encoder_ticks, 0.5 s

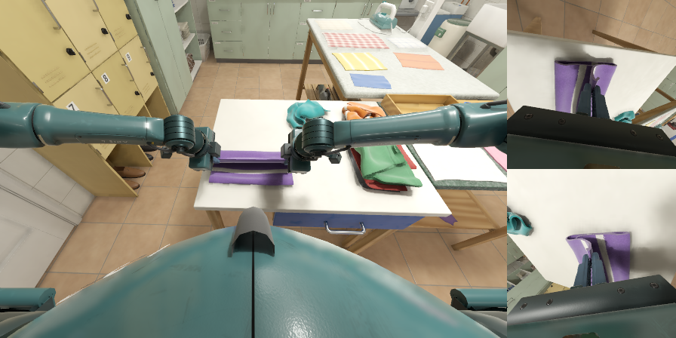R joints 89 38 -110 112 -128 60 -1, 490 -110 890, 46 11 -88, -89 4 -46, 4. L joints 90 40 -111 110 -125 54 -11, 498 120 890, 44 -17 -88, 89 -4 45, 4. Torso joints 411. Base. Head 0 52. Camera 105 0 1333, 62 0 -78, 0 -100 0
3056,2476,796,3320,592,2734,2035,4,3069,2508,782,3305,630,2663,1928,4,411,0,0,2048,2047,2635

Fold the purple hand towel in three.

2970,2466,752,3401,274,2831,2218,0,2968,2524,762,3401,273,2742,2134,0,411,0,0,2048,2047,2635
